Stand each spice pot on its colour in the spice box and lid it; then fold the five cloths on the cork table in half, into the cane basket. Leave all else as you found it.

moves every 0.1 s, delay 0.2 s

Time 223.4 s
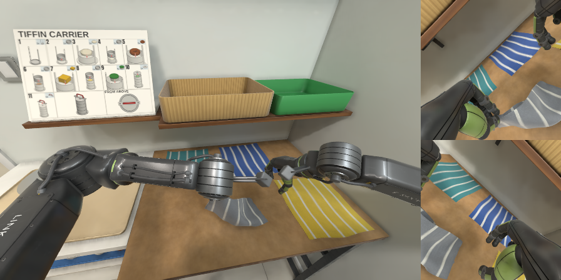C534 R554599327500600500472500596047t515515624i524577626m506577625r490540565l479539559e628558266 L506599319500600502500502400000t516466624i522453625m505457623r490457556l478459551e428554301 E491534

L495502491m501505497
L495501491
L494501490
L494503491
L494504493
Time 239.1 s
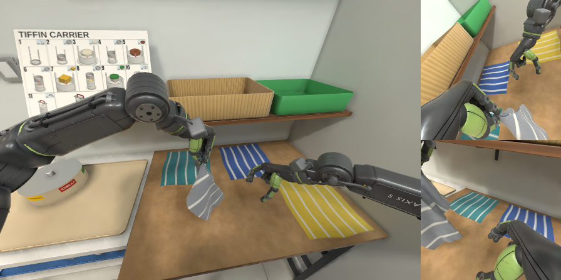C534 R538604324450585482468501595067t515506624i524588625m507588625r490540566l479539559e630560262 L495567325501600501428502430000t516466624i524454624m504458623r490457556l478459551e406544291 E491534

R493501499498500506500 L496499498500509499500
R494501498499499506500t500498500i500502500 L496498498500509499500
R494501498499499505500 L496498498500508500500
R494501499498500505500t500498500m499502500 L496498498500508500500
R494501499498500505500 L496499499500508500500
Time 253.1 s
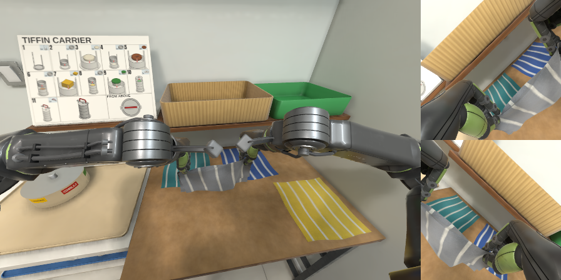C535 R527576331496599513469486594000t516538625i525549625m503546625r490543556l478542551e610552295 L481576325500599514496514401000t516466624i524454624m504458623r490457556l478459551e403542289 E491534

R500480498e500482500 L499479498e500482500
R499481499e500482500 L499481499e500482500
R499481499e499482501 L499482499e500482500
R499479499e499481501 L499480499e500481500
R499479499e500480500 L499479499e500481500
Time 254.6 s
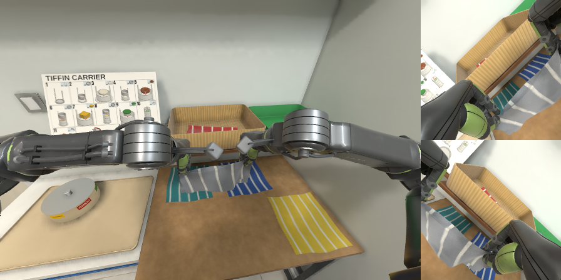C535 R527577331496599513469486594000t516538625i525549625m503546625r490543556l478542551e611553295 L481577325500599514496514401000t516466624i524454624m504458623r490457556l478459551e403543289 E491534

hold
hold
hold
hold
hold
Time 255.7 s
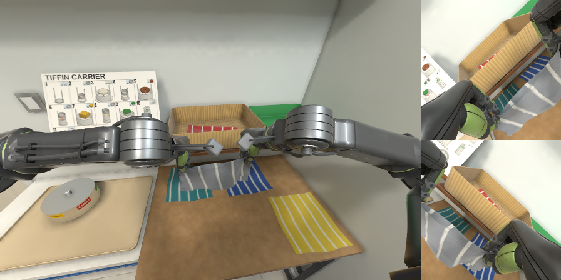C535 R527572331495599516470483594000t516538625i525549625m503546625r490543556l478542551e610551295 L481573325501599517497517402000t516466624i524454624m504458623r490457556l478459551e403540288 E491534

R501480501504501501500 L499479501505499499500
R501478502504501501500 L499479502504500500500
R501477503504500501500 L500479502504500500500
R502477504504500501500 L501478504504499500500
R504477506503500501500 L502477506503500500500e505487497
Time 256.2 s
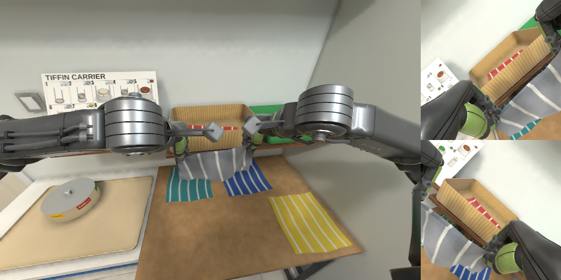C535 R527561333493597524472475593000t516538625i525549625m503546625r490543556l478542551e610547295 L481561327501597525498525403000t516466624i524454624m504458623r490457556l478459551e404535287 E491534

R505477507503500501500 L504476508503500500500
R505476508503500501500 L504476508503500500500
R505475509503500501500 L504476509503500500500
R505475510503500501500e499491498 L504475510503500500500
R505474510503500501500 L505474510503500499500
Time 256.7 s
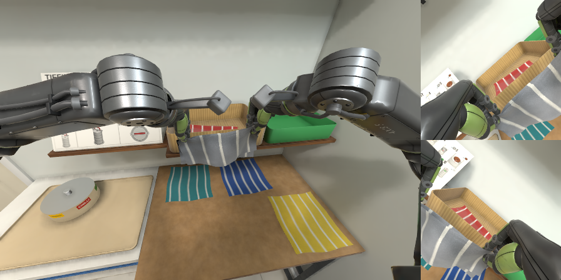C535 R530548338491595529472469591000t516538625i525549625m503546625r490543556l478542551e609543294 L483548331501595531499531405000t516466624i524454624m504458623r490457556l478459551e408528287 E491534

R505473509503500501500 L504474510504500499500
R505475510503500501500 L503476511504500500500
R504478513503500500500 L503478513503500500500
R501483518 L501482517
R499488521 L498488521
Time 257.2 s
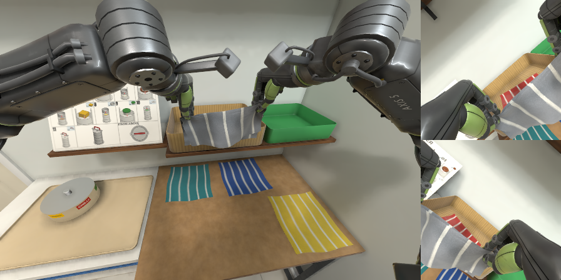C535 R533535345489593534473464589000t516538625i525549625m503546625r490543556l478542551e608539294 L486535338501593536499536407000t516466624i524454624m504458623r490457556l478459551e413523287 E491534

R497494524499500500500 L496494525499500500500
R496497527 L495498527498500500500e507501504
R496499527499500499500 L495499527
R496499525498501499500 L495499525499500500500
R496499524 L495500524498500500500
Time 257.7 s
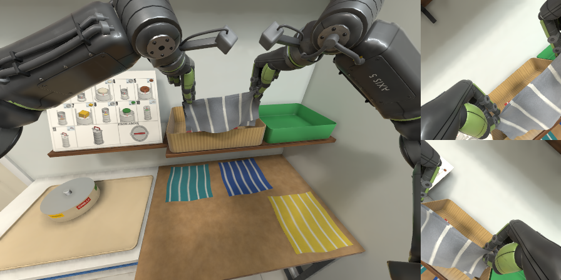C535 R532531358490594533473465590000t516538625i525549625m503546625r490543556l478542551e602538299 L485531352501594534499534406000t516466624i524454624m504458623r490457556l478459551e417524289 E491534

R496500523499500499500 L495501522
R496503519499500499500 L495504519499500500500
R497506515499500500500 L496507515499500500500
R498510510499500500500 L497511510498500500500
R499513506498500499500 L498514506498500500500
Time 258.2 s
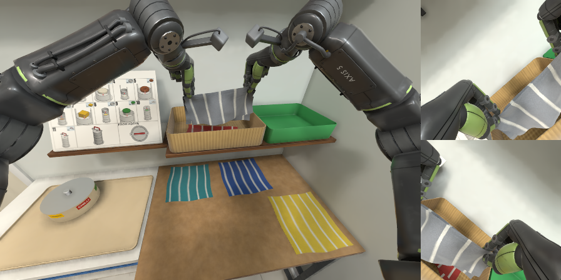C535 R530533371491595530473469591000t516538625i525549625m503546625r490543556l478542551e596538303 L483532364501595531499531405000t516466624i524454624m504458623r490457556l478459551e421526291 E491534

R499516503498500499500 L498517503498500500500
R499518500498500499500 L498518500498500500500
R499518499 L498518499498500500500e497507502
R499517499498500500500 L499518499498500500500e497507501
R499517499498500500500 L499518499498500500500
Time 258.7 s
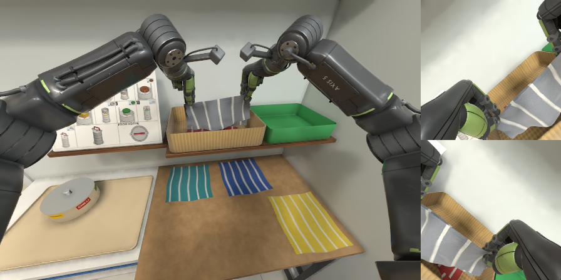C535 R530542374493596526472473592000t516538625i525549625m503546625r490543556l478542551e597542304 L483541367501596527499527404000t517466624i524454624m504458623r490457556l478459551e420531293 E491534

R499516499498500499500 L498516499
R499509499 L498509499499500500500
R499502499
hold
hold
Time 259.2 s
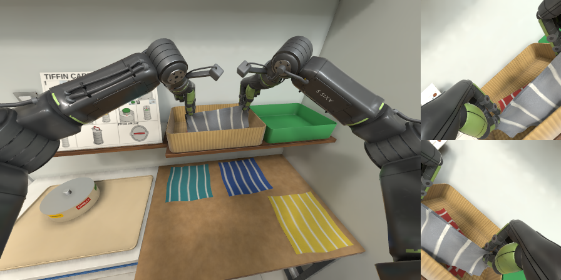C535 R530549374493597523472476593000t516538625i525549625m503546625r490543556l478542551e598544304 L483549368501597524499524403000t517466624i524454624m504458623r490457556l478459551e419533294 E491534

hold
L499499498
hold
hold
hold
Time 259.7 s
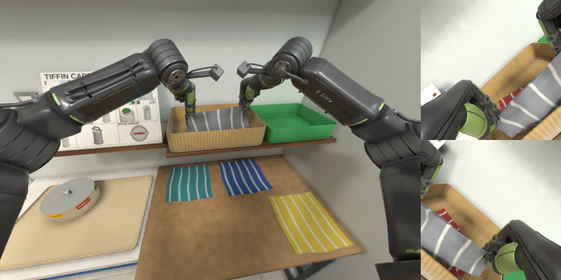C535 R530549374493597523472476593000t516538625i525549625m503546625r490543556l478542551e598544304 L483549368501597524499524403000t516466624i524454624m504458623r490457556l478459551e419533294 E491534

hold
hold
hold
R500499499
R499502501 L498502501
R499505503 L498505503
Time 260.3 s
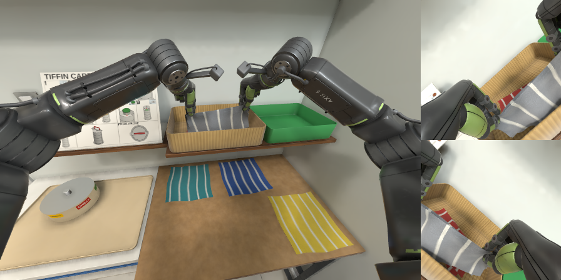C535 R530549374493597523472476593000t516538625i525549625m503546625r490543556l478542551e598544304 L483549368501597524499524403000t517466624i524454624m504458623r490457556l478459551e419533294 E491534

R498506504 L498507504
R498506504 L498507505
R498507505499500500500 L498507505499500500500
R498507505 L498507504
R498507505 L498507504
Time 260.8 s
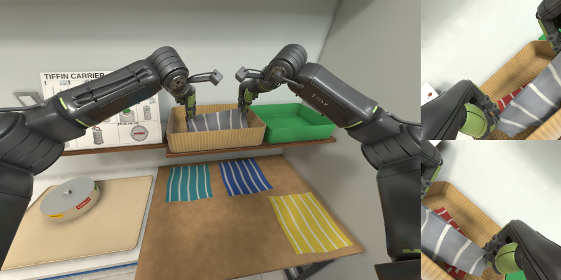C535 R529553377493597522472477593000t516538625i525549625m503546625r490543556l478542551e597546305 L483553371501597524499524403000t516466624i524454624m504458623r490457556l478459551e420536295 E491534

R498507505 L498508505
R498507506500500499500 L498508506
R498507506 L498508507499500500500
R498508507499500500500 L498508507
R499509507 L498508507
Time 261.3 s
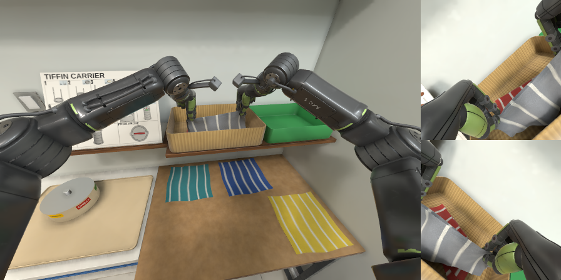C535 R529558381494597522472477593000t516538625i525549625m503546625r490543556l478542551e595548306 L482558375501598522499522402000t516466624i524454624m504458623r490457556l478459551e421538296 E491534

R498509508 L498509507
R497508508500500500500 L497509508499500500500
R498508508499500499500 L497508509
R498508509 L497509509
R498508510 L498510509499500500500
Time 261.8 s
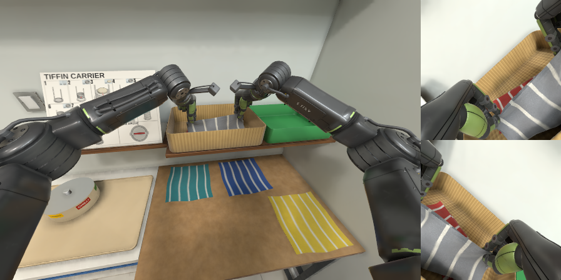C535 R528564386494598520472479594000t516538625i525549625m503546625r490543556l478542551e593550308 L482563380501598521499521402000t516466624i524454624m504458623r490457556l478459551e423541297 E491534

R498509509500500500500 L498509509
R498509509499500500500 L497508509e506502502
R498508509 L497508509500500500500
R498507509 L497507509
R498507509 L497508509499500500500
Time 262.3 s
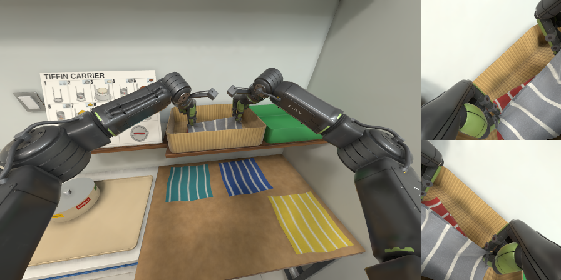C535 R527570392494598518472481594000t516538625i525549625m503546625r490543556l478542551e590552310 L481569386501598519499519402000t516466624i524454624m504458623r490457556l478459551e426544298 E491534

R498507510499500499500 L497507509
R498506509 L497506509
R498505509 L497506508
R498505509 L497506508500500500500
R498505508 L498505508
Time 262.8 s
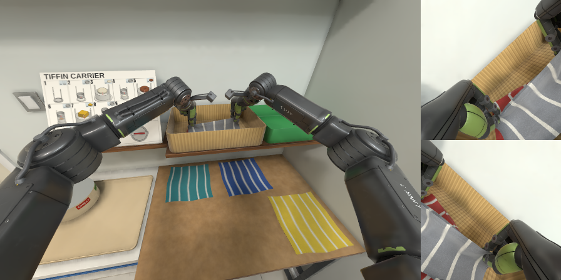C535 R526574398495598517471482594000t516538625i525549625m503546625r490543556l478542551e585553312 L480573391501598518499518402000t517466624i524454624m504458623r490457556l478459551e430546300 E491534

R499504507 L498504507
R498504507500500500500 L497504507500500500500
R498504507 L497504507
R498504507 L497504507
R498503507 L498503506
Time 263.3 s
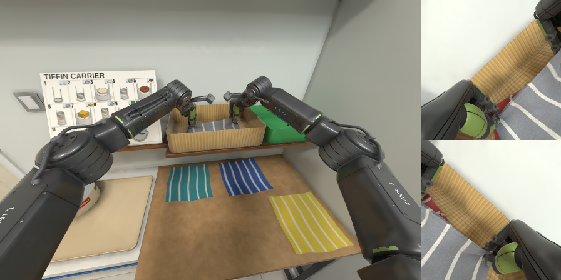C535 R526577403495598517471482594000t516538625i525549625m503546625r490543556l478542551e581554314 L479577397501598518499518402000t517466624i524454624m504458623r490457556l478459551e435548301 E491534

R499502507 L498502506
R499501506 L498502506
R499500502 L498501503500500500500
R499499499
hold
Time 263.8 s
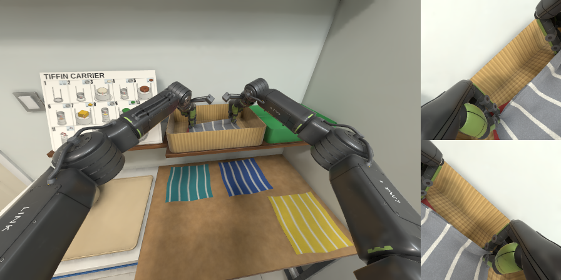C535 R525579407495598517471482594000t516538625i525549625m503546625r490543556l478542551e577554315 L479578401501598518499518402000t517466624i524454624m504458623r490457556l478459551e441548301 E491534

hold
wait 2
R499500499t501517493i497492497m503494496r500500501 L499500497t500487496i497506498m502503498r499500501
Rt500506497i499502500m503504499r500500503l501498502 L499501497t499495498i500493501m502493500r500500503l500501501
R499500498t499493500i499514501m502516501r500499506l500499504 Lt499504500i500484501m501481502r500502508l501502505
Rt498488500i499517500m500516500r500498506l500498505 Lt498508501i501480501m500478502r500502505l501502508
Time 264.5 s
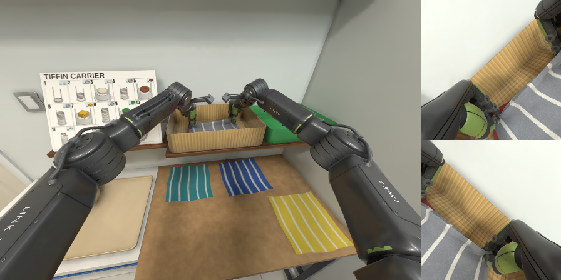C535 R525579407495598517471482594000t517538624i525550626m506548625r490543557l478541551e577554315 L479579401501598518499518402000t517466624i523453625m506455624r490458557l478459551e441549301 E491534

Rt498486501i499517499m500519501 Lt498510501i500483499m500481501r500501503
Rt499492500i500509499m500509500l500500502 Lt499506501i500491499m501491500r500500502
Rr500500502l501500502 Lt500502500i500497500
Rr500500502 Lr500500502
Rm500499500r500500502l501500502 Lr500500502
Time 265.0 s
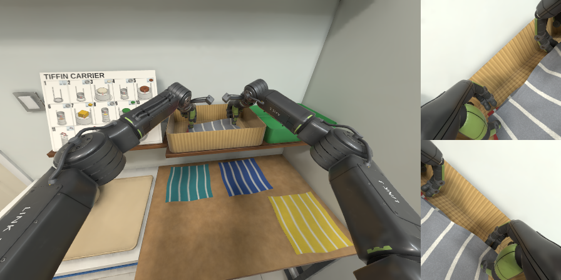C535 R525579407495598517471482594027t515526624i524568625m506568625r490541564l478539557e578554315 L479579401501598518499518402027t515474624i524432625m506432625r490459564l479461559e441549301 E491534

Rl500500502
Rr500499501
Rr500499501
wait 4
L498499496
hold
R499498497
hold
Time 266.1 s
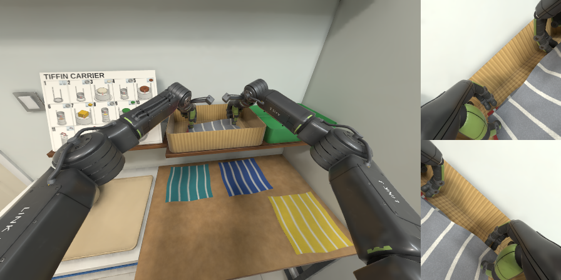C535 R525579407495598517471482594027t514526624i524568625m506567625r490540566l478539560e578554315 L479579400501598518498518402027t515474624i524432625m507432625r490459565l479461559e440549301 E491534

hold
hold
R499493498i500501500m500501500 L499493498t500501500i500499500m500499500
R499488498t501498500i500502500m500503500 L499487498t500502500i500498500m500498500
R499484498 L499484497501500500500
R499484497501500500500t500497500i500503500m500503500 L499484496t500503500i500497500m500497500
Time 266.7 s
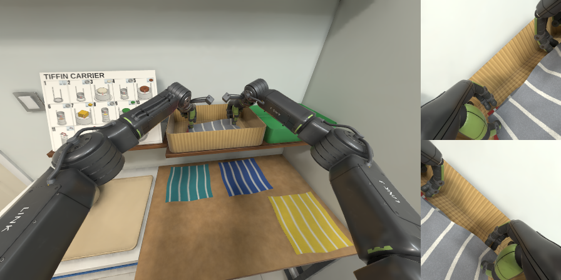C535 R525577407495598517471482594027t515526624i524568625m506568625r490540566l478539560e577553315 L479577401501598518499518402027t515474624i524432625m507432625r490459565l479461559e441548301 E491534

R499482496t500498500 L498483495501500500500e501489498
R500482494501500500500t500498500i500502500m500502500 L499482493501500500500t500502500i500498500m500498500e499486497
R500482491501500501500 L499482491502500500500e494488497
R500483488502500501500t500498500i500501500m500502500 L500484488t500502500i500499500m500499500
R500483486m500501500 L500483485502500499500
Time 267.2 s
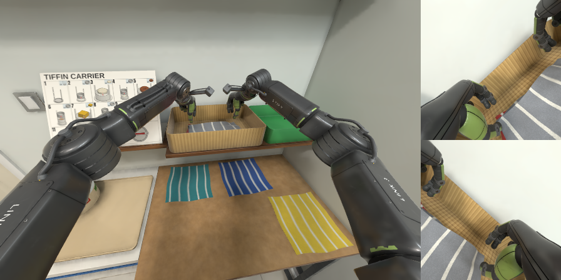C535 R525569405495598518471481594034t515522624i524572625m506572625r490540566l478539560e578549314 L479569399500598520498520402034t515478624i524428625m507428625r490459565l479461559e438541300 E491534

R501484485501500500500i500501500m500501500 L501484484i500499500m500499500
R501484485501500500500 L500485485501500500500
R500485485502500500500t500499500i500501500m500501500 L501486486501500500500t500501500i500499500m500499500
R501487486 L501486486501500500500
R500488488501500501500t500499500i500501500m500501500 L500487487501500500500t500501500i500499500m500499500
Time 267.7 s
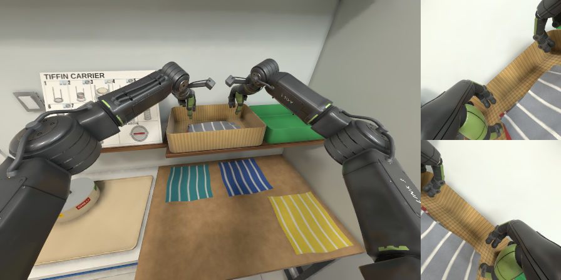C535 R526560399494597521472478593037t515521624i524573625m506573625r490540566l478539560e584547312 L480561392501597522498522403037t515479624i524427626m507427625r490459565l479461559e431538298 E491534

R500488489t500499500 L500489489501500500500
R500490490 L499490490501500500500
R500493493 L499493493
hold
hold
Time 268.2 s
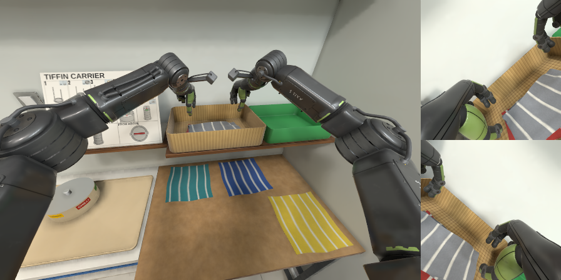C535 R527555394493597523472476593039t515520624i524574625m506574625r490540566l478539560e587545310 L480554387501597525499525403039t515480624i524426626m507426625r490459565l479461559e428535297 E491534

R499500499
R498499499501500500500
R498499498
R499499492t500499500i500501500m500501500 L499499492t500501500i500499500m500499500
R500499483 L499499482
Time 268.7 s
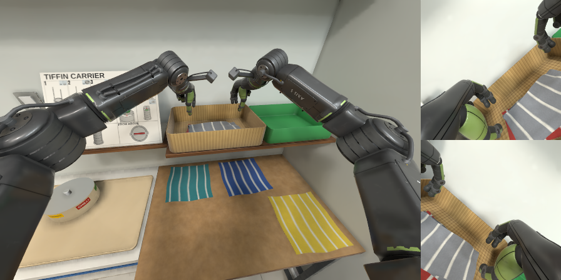C535 R527555393493597524472475593039t515520624i524574625m506574625r490540566l478539560e587545310 L480555387501597524499524403039t515480624i524426626m507426625r490459565l479461559e428535297 E491534

R500498475t500498500i500502500m500502500 L499498475501500500500t500502500i500498500m500498500
R499498472m500501500 L499498472e483496494
R499498471t500498500i500502500m500502500 L499498471t501502500i500498500m500498500e484495493
R499498470501501500500m500501500 L499499469500499500500
R499499467t500498500i500502500m500502500 L499499467t500502500i500498500m500498500
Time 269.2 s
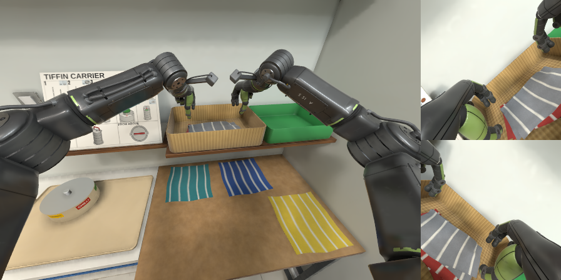C535 R527555383493597524472475593043t515518624i524576625m506576625r490540566l478539560e594546306 L480555377501597525499525403042t514482624i524424626m507424625r490459565l479461559e419533294 E491534

R499498465 L499498465501500499500t500502500
R500498463500500500500t501497500i500502500m500502500 L500499463t500503500i500498500m500498500
R499498462 L500499462500500500500e487493491
R499499461500500500500t500497500i500502500m500502500 L499498461t500503500i500498500m499498500e488493491
R500499461 L499498461500499500500e490494492
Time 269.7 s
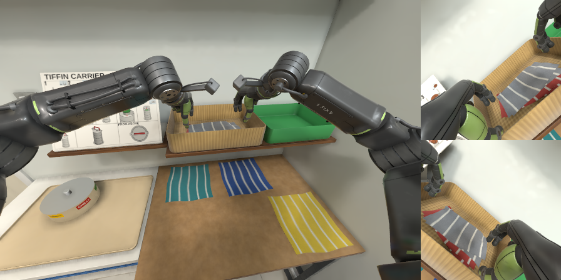C535 R528555365493596526473473593048t515515624i524578625m506579625r490540566l478539560e603547301 L481555358501596527499527404048t515485624i524422626m507421625r490459565l479461559e410531289 E491534

R498500463500500500500t500498500i500502500m500502500 L498501463t500502500i500498500m500498500
R495503466 L496504466
R493508471 L493509471
R490513476499500500500 L491513476
R488516480498500500500 L488516480498500500500
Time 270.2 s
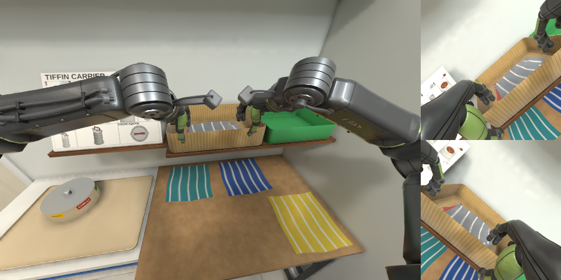C535 R527556346493596527474472592053t515513624i524581625m506581625r490540566l478539560e607546297 L480556339501596528500528404053t515487624i524419626m506419625r490459565l479461559e404530285 E491534

R486517482498500499500 L488517482
R487517484 L488517483498500500500
R488516485498500500500 L488516484
R491512488 L491511488499500501500
L496505494
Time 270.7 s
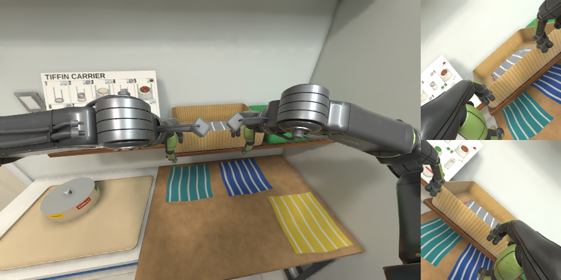C535 R521566335493597524474475593053t515512624i524581625m506581625r490540566l478539560e604548300 L473566328501597525500525403053t515487624i524419626m507419625r490459565l479461559e397535282 E491534

R499500498
L501499499
hold
hold
hold
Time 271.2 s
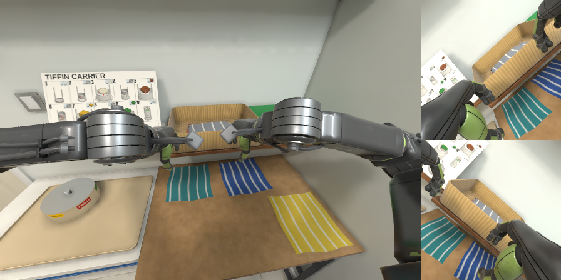C535 R519568334493597523474476593054t515512624i524581625m506581625r490540566l478539560e603548301 L472568327500597525500525403053t515487624i524419626m507419625r490459565l479461559e396536281 E491534

L500499499
L500499500
hold
L500499499
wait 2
R500502498e500502500 L499502499e499501499
R500509498e500508500 L499508499e499508499
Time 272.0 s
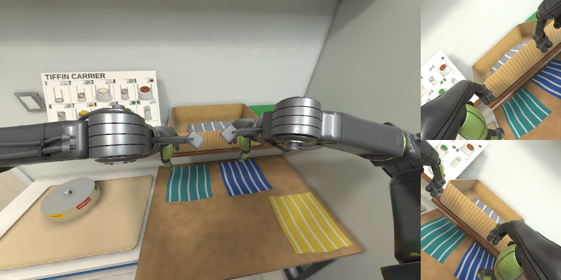C535 R519568334493597523474476593054t515512624i524581625m506581625r490540566l478539560e603548301 L472568327500597525500525403053t515487624i524419626m507419625r490459565l479461559e396536281 E491534

R500516499e500515500 L500515498e500516499
R500521499e499521500 L500521498e500522500
R500524499e500524501 L500525499e499525501
R499521499e499521501 L500522499e499522500
R499519499e499520501 L499520499e500521500
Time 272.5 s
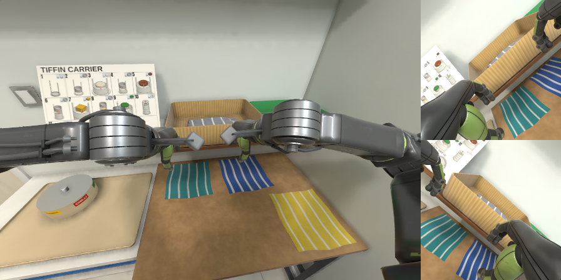C535 R520570334493597523474476593054t515512624i524581625m506581625r490540566l478539560e604549301 L472569327500597525500525403053t515487624i524419626m507419625r490459565l479461559e396536282 E491534

R500517499e499520501 L499517499e500520500
R500518499e500519500 L500517499e500519500
R500518499e499519500 L500518498e500519499
R500521498e499522501 L500521498e500522500
R499520498e499521501 L499520499e499522500
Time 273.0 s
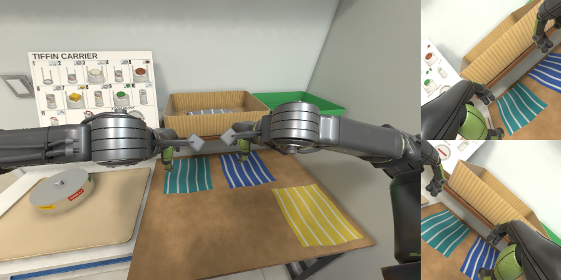C535 R520569334493597523474476593054t515512624i524581625m506581625r490540566l478539560e604549301 L472569327500597525500525403053t515487624i524419626m507419625r490459565l479461559e396536282 E491534

R499517499e499519501 L499518499e500520500
R500517500e499519500 L500518499e500519500
R500517499e500519500 L500517499e500519500
R500513499e499517500 L500513499e500517499
R500506499e498510501 L500506499e500510499
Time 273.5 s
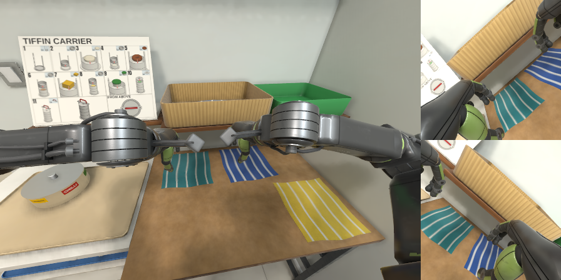C534 R520569334493597523474476593054t515512624i524581625m506581625r490540566l478539560e604548301 L472569328500597525500525403053t515487624i524419626m507419625r490459565l479461559e396535282 E491534

hold
R499499499
L499500499
hold
hold
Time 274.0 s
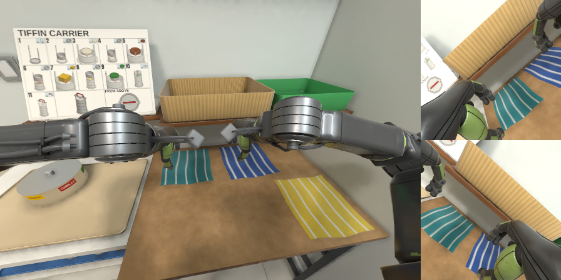C534 R519568334493597523474476593054t515512624i524581625m506581625r490540566l478539560e603548301 L472568328500597525500525403053t515487624i524419626m507419625r490459565l479461559e396535282 E491534

R498505499 L498506499
R495514500 L495515500
R492521500 L492521500
R491524501500500499500 L491523500
R490525501 L490524501
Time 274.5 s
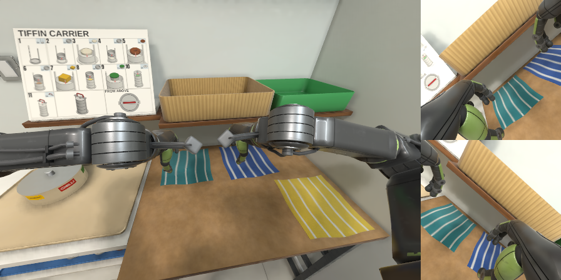C534 R518573334493597523474476593054t515512624i524581625m506581625r490540566l478539560e602551302 L470573328500597525500525403053t515487624i524419626m507419625r490459565l479461559e394539281 E491534

R490526501 L490527501
R490528501 L490529500e489516494
R489531501 L489531500
R489532503 L488531502
R488531506 L488531505499500500500
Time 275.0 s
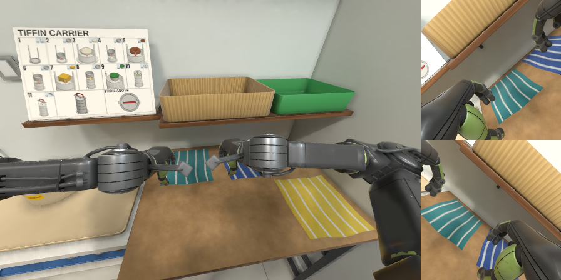C534 R512589335494597523474476593054t515512624i524581625m506581625r490540566l478539560e598558306 L465589329500597525500525403053t515487624i524419626m507419625r490459565l479461559e389548278 E491534

R487528510501500500500 L487528509
R486524515 L486524515
R487519521 L486520520
R487516525 L486516524e497506497
R487513525 L486513526e498503499
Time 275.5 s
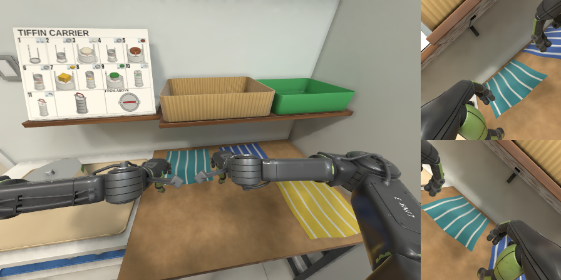C534 R505604343494597523474476593054t515512624i524581625m506581625r490540566l478539560e592567309 L458604336500597524500524403053t515487624i524419626m507419625r490459565l479461559e385558275 E491534

R488511525 L487512525
R489510523 L488511522
R490509521 L490510521
R490509519 L491509520
R491509518 L491509518
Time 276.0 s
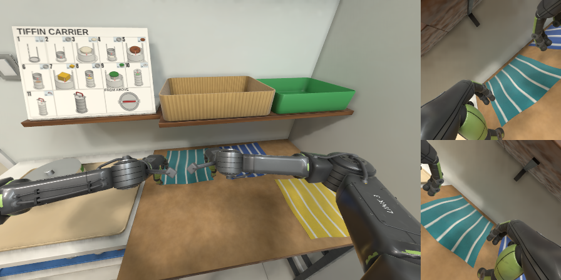C535 R498610356494597523474476593054t515512624i524581625m506581625r490540566l478539560e585570312 L451610350500597524500524403053t515487624i524419626m507419625r490459565l479461559e385560275 E491534

R494506513 L493506512
L497501505
R500499500
hold
hold
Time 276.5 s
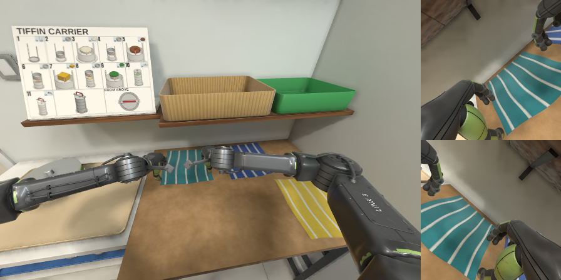C535 R495613362493597523474476593054t515512624i524581625m506581625r490540566l478539560e581571313 L448613356500597524500524403053t515487624i524419626m507419625r490459565l479461559e385561275 E491534

hold
hold
R501499500 L501500500
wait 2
R501499500 L501499500
R500501505499500499500 L500502505
R499504511 L499504511499500500500e505497506
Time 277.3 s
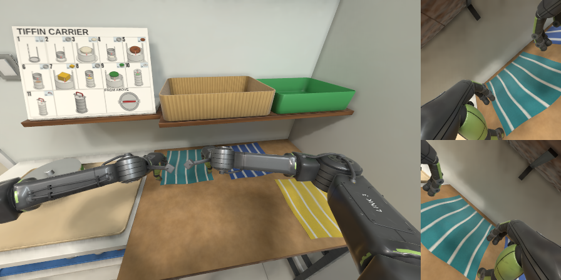C535 R495613362493597523474476593054t515512624i524581625m506581625r490540566l478539560e582571313 L448613356500597524500524403053t515487624i524419626m507419625r490459565l479461559e386561275 E491534

R498506515499500500500 L498506515498500500500
R499508516498500500500 L498506517498500500500
R499508516498500499500 L498507518498501500500
R498507517498500499500 L498506520498500500500
R497508519498500500500 L497507521498500500500
